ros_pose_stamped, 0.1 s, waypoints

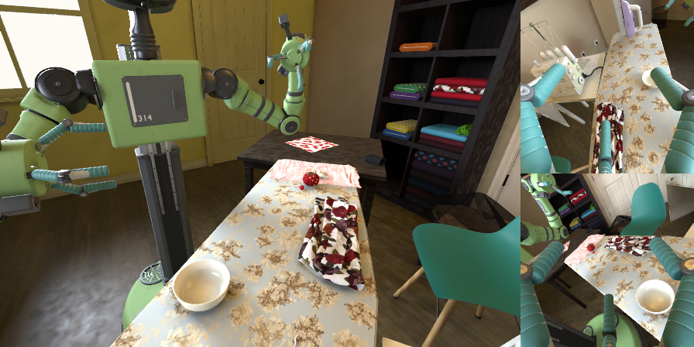R 445 -130 331, 4 100 -7, 100 -3 9, 102. L 341 305 460, 75 -60 -29, -59 -80 13, 102. Camera 892 -103 478, -79 45 -41, 49 87 -1
right_pose: {position: {x: 0.4446, y: -0.1302, z: 0.3310}, orientation: {x: -0.504, y: -0.530, z: -0.512, w: 0.451}}
right_gripper: {position: 0.1020}
left_pose: {position: {x: 0.3413, y: 0.3049, z: 0.4600}, orientation: {x: 0.774, y: -0.214, z: 0.547, w: 0.236}}
left_gripper: {position: 0.1020}

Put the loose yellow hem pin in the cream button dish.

right_gripper: {position: 0.0619}
left_gripper: {position: 0.0620}
